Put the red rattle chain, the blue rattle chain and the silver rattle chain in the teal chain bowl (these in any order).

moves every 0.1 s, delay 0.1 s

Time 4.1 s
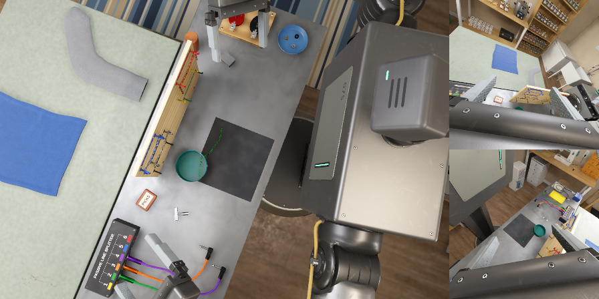C586 R506676315509563423416463460110e532662416 L456657211435546560552470580110e531640117

hold
B496500500
B485500500
B470500500
B457500500
B448500500
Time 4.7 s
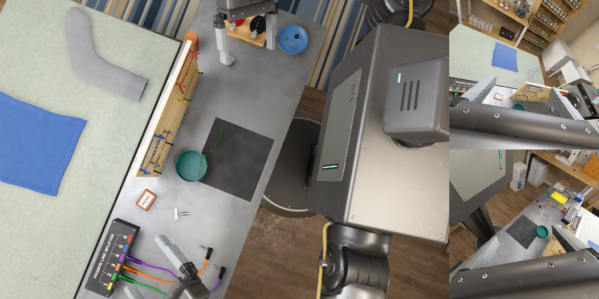C586 R513677314509563423416464460110e538662415 L463658210435547560552469580110e537640116

B442500500
B440500499
B444500499
B452500500
B462500500
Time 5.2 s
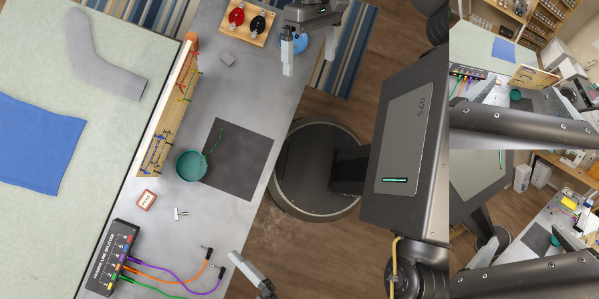C586 R545676307508564423416463460110e568662408 L495657203434546560552470580110e566641110

B476500500
B490500500
hold
hold
hold
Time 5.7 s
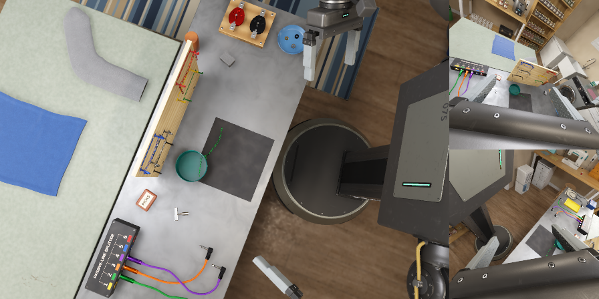C586 R553676305508563423416463460110e578662406 L503657202435546560552470580110e577641107

hold
hold
hold
hold
hold
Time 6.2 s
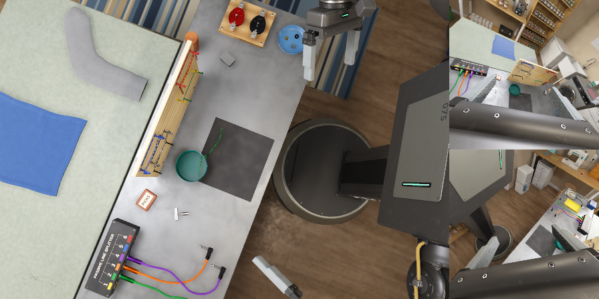C586 R553676305508564423416463460110e578662406 L503657202435546560552470580110e577640107

Le503496500
Le507490501
Le511485502
Le513482503
Le514479504
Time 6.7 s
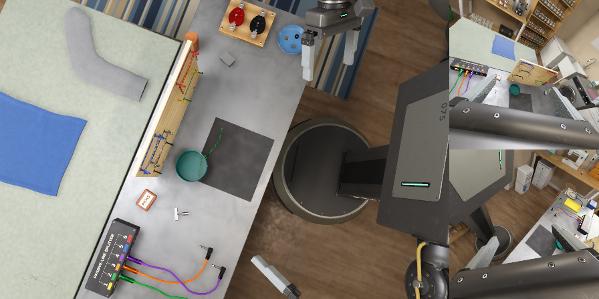C586 R553676305509563423416463460110e578662406 L503657202435546560552470580110e579637108

Le515476505
L498501499501499500460e512482503
L494503495505498499460e504504498
L488507491510496498460e495528492
L480514489514494497500e488546488
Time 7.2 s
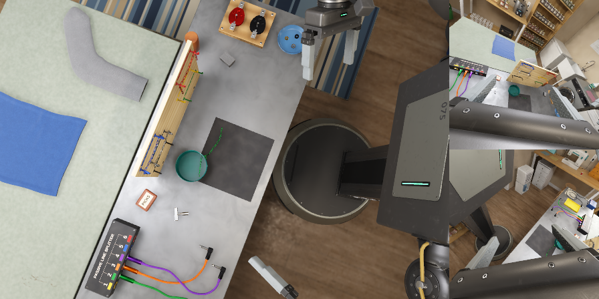C586 R553676306508563423416463460110e578662406 L501658201434544561550466580110e585630109

L474522490517493496500e484552490
L471528495518493495460e481550495
L470533504517494493460e474550499
L470537515515495492460e462561505
L471539524513497491461e455571514
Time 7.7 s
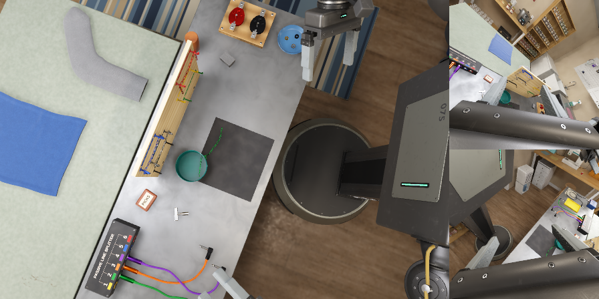C586 R553676305508564423416463460110e578662406 L488670199431533564538441571062e576653105

L474539532511499492500
L478537537507500492500
L482533543504501493500
L486530547501502494500
L489528550498503495500
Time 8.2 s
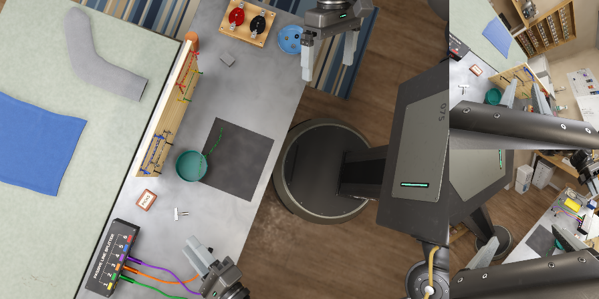C586 R553676305509564423416463460110e578662406 L476689216435533569528427562031e554685117

L490526550495504495500
L491525550493505496500
L493525550490505498500
L494524548486505500500
L494523545483505502500
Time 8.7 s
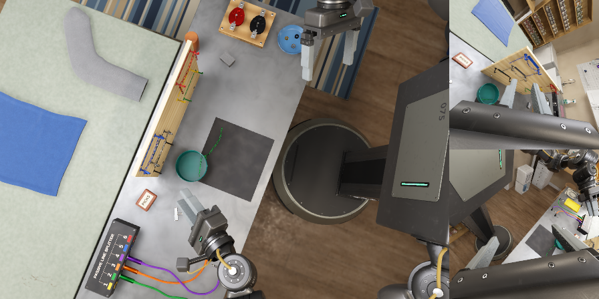C586 R553676305509564423416463460110e578662406 L472702241443544569529432568031e533697138

L493520535482504503500
L492518525481502505500
L490515514481501506500
L489512506481501506500e480478524
L487509499481500507500e483472517
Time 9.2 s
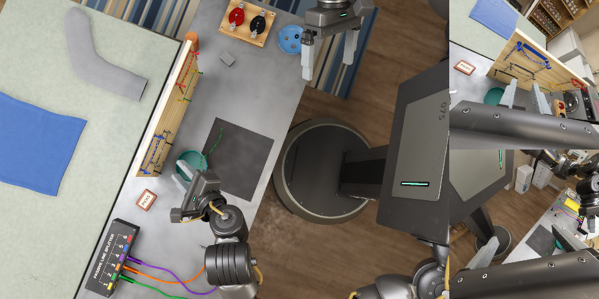C586 R553676305509563423416463460110e578662406 L468711255442560556537459583031e518695160

L484507493481499508500e485468513
L483506489481498508500e487470511
L483503486483498507500e489470508
L485500486486498506500e492473506
L489499487489498505500e494477504
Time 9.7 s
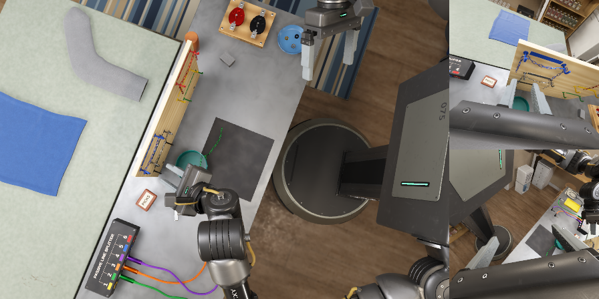C586 R553676305509563423416463460110e578662406 L460714251433566535539490592031e511681166

L494499492493499503500e496483502
L497500496e499489501
hold
hold
L500500499500500500500
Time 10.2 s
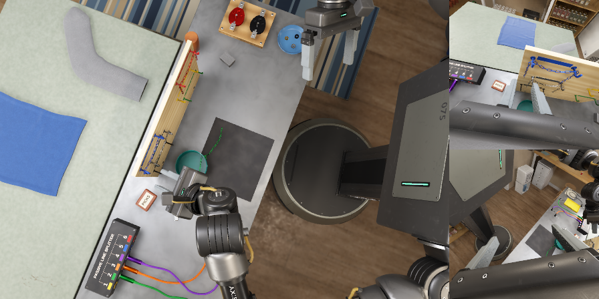C586 R553676305508563423416463460110e578662406 L457714248430566529538500593031e510673167

hold
L499500500
L491505504
L480511509500499501500
L476513510
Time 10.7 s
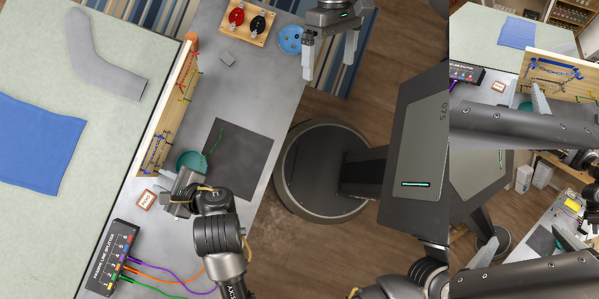C586 R553676305508563423416463460110e578662406 L455715249430566529538500593031e510674167

L480511508
L488506504
L496502502
hold
L501499500500500500470
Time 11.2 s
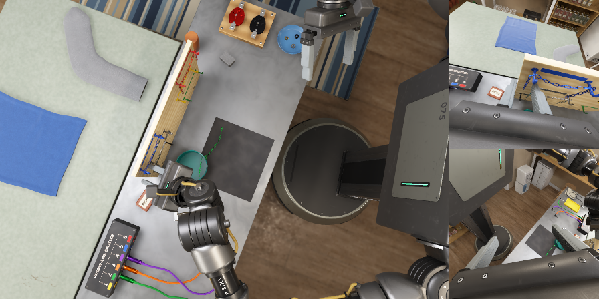C586 R553676305509563423416463460110e578662406 L448719252430565528537500593031e509677171

hold
hold
hold
hold
hold
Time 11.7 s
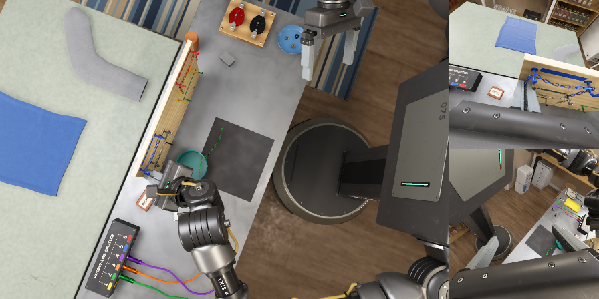C586 R553676305509563423416463460110e578662406 L448719252430565528537500593004e509677171

hold
hold
L508496497
L517489494
L523475493499501500500e498474494
L523461496499501499500e496450499
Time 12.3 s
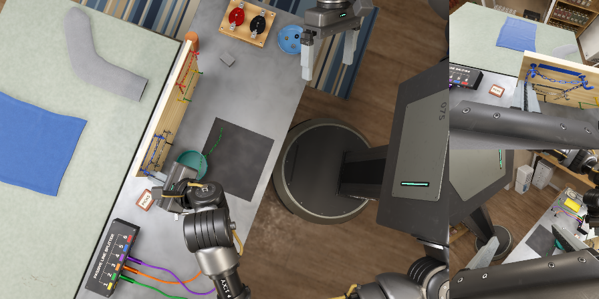C586 R553676305509563423416463460110e578662406 L452716250430565528537500593004e509676169

L518452502e495435506
L513449509499500498500e498431513
L509450516e502429519
L508451522499501498500e506430524
L510456527e510433529
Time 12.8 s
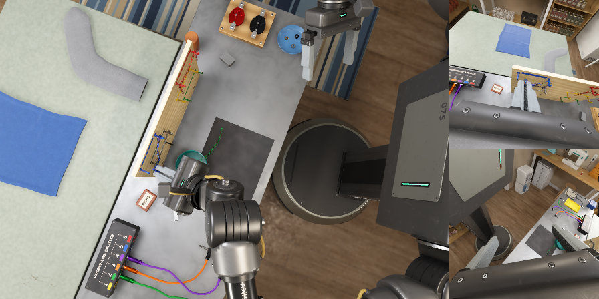C586 R553676305509563423416463460110e578662406 L460693254431566528538500592004e508648173

L512461532e512441534
L513470533499501499500e512453535
L512480532e509468533
L509489526e505482526
L507495519e503491519
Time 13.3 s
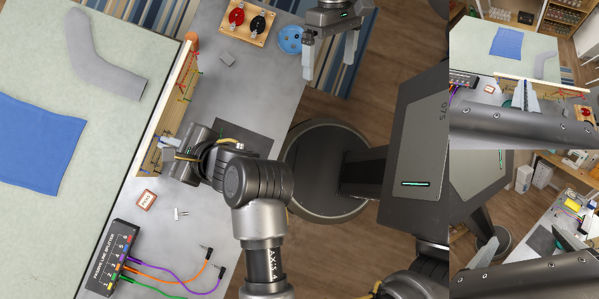C586 R553676306509563423416463460110e578662406 L465678269433568528540501592004e514622188

L504499510
L502499503
hold
hold
hold
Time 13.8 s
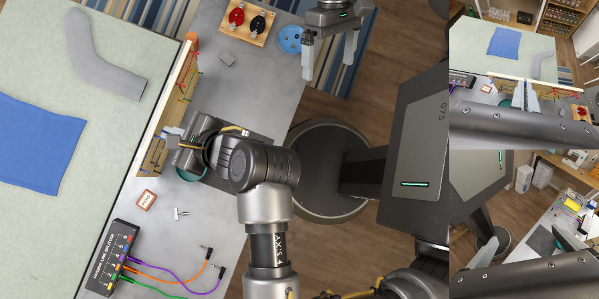C586 R553676305509563423416463460110e578662406 L467677273433568529540501592004e514620193

hold
hold
hold
L503509496
L505519492500501499500
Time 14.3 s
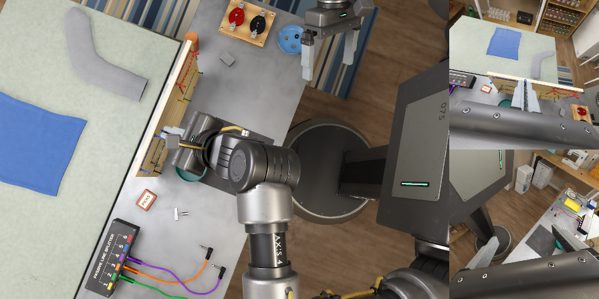C586 R553676305509563423416463460110e578662406 L467677273433568529540501592004e514620193

L507530486500502499500
L508535482500503499500
L508541479501503499500
L509544479500503499500
L509547480500503499500
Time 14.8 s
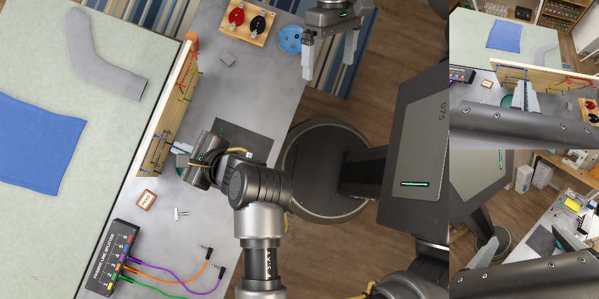C586 R553676305509563423416463460110e578662406 L470694265435569531543500590004e511628186

L508548481500503500500e494532479
L506550483
L504549487500502500500
L502551492
L500552497
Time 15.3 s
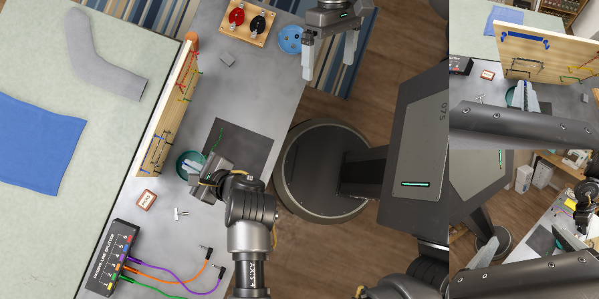C586 R553676305508563423416463460110e578662406 L473717257436569534547500588004e508645177

L500552500e496541498
L501553500e499541497
L501552500501500500500e502541496
L501552499e503540495
L500553499
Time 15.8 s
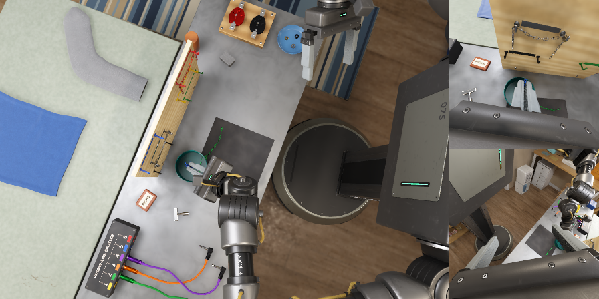C586 R553676305508563423416463460110e578662406 L473744257436569534547500589004e507665175

L500551499
L501543500
L501531501
L500516501
hold
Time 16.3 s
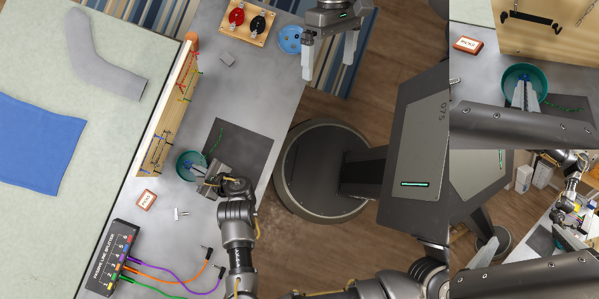C586 R553676305509563423416463460110e578662406 L473765257436569534547500588004e509682175

L500500500
hold
hold
L500500500500500500526
hold
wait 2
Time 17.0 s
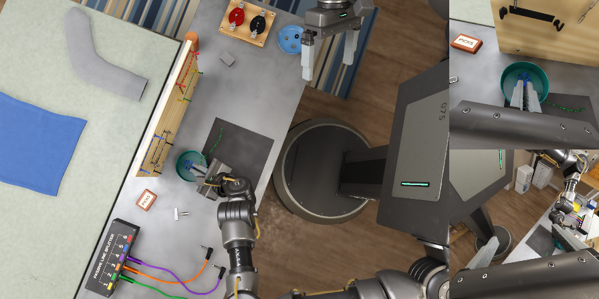C586 R553676305509563423416463460110e578662406 L473765257436569534547499588013e509683175

hold
hold
L501493501
L502482503500499500500
L503468509500498501500e494481510
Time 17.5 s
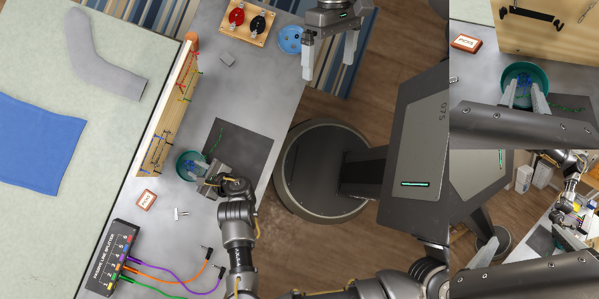C586 R553676305509563423416463460110e578662406 L474764257436569534547499588030e509683175

L506457518500498501500
L509452527500498501500
L510452532500497501500
L511455536500497501500
L511456538500497501500e496467559
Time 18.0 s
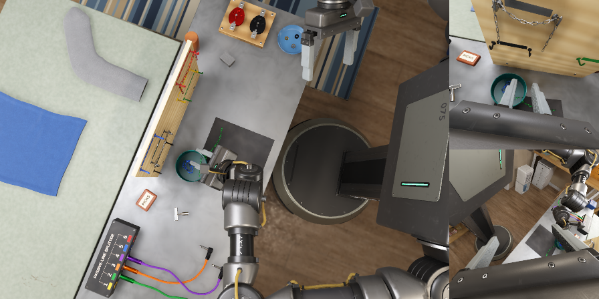C586 R553676305509563423416463460110e578662406 L477745266434568533544499590030e506673185

L511458541500497501500e499459564
L510459543500497501500e506445566
L509461545500497501500e513440566
L506462545499497501500e519445560
L501467541499498501500e518464547
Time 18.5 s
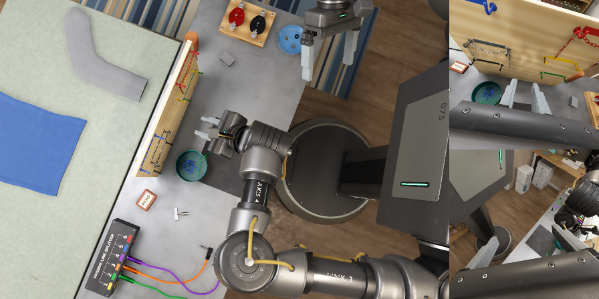C586 R553676305509563423416463460110e578662406 L482725286432567530540499592030e506651214

L495476533500498501500e513482531
L491485523
L491493513
L494498505
hold
